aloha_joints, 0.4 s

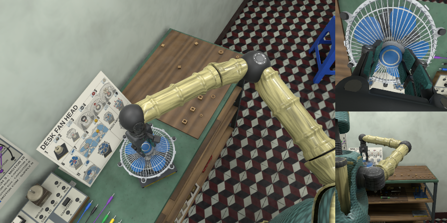R joints 104 20 92 95 -77 -96 -105, 705 87 197, 0 -1 -100, -2 100 -1, 45. Torso joints 554. Base. Camera 246 274 1201, 43 -30 -85, -71 -70 -11
[1.812, 0.350, 1.609, 1.663, -1.338, -1.678, -1.837, 0.40, 0.554, 0.000, 0.000, 0.000]

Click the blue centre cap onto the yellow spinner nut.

[1.815, 0.349, 1.605, 1.662, -1.335, -1.674, -1.837, 0.32, 0.553, 0.000, 0.000, 0.000]
